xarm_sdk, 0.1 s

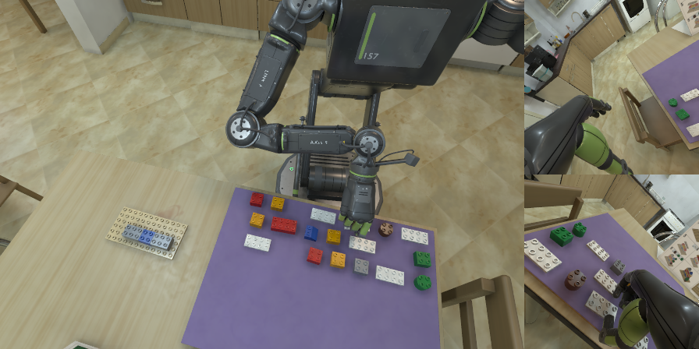R 419 -33 27, 2 -1 -100, 100 0 2, 18, tips 17 24 107, 17 70 107, 6 43 74, -10 40 66, -22 39 60. L 446 287 304, 0 -1 -100, -100 0 0, 96, tips 15 12 123, 21 -106 124, 4 -106 125, -13 -107 122, -28 -104 102. Base. Camera 746 -232 738, -53 -7 -85, -11 99 -1
right.set_servo_cartesian([418.7, -32.6, 26.8, 179.0, 0.6, 89.9])
right.set_gripper_position(155)
right.move_thumb(16.7, 24.0, 106.7)
right.move_index(17.0, 69.6, 107.4)
right.move_middle(6.2, 43.4, 74.1)
right.move_ring(-10.1, 40.0, 65.7)
right.move_little(-21.7, 38.9, 59.6)
left.set_servo_cartesian([446.1, 287.3, 304.0, 179.9, -0.4, -90.0])
left.set_gripper_position(850)
left.move_thumb(15.0, 12.0, 123.1)
left.move_index(21.1, -105.7, 124.2)
left.move_middle(4.0, -106.2, 125.3)
left.move_ring(-12.6, -106.9, 121.5)
left.move_little(-28.1, -104.4, 102.2)
base.move(0.0, 0.0, 0.0)

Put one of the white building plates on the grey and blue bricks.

right.set_servo_cartesian([418.4, -33.0, 20.9, 178.9, 0.5, 90.0])
right.set_gripper_position(157)
right.move_thumb(16.6, 23.8, 106.7)
right.move_index(16.3, 69.9, 107.4)
right.move_middle(6.2, 43.9, 74.0)
right.move_ring(-9.8, 39.9, 66.4)
right.move_little(-21.4, 38.9, 59.7)
left.set_servo_cartesian([446.0, 286.2, 304.3, 179.9, -0.3, -90.0])
base.move(0.0, 0.2, 0.0)
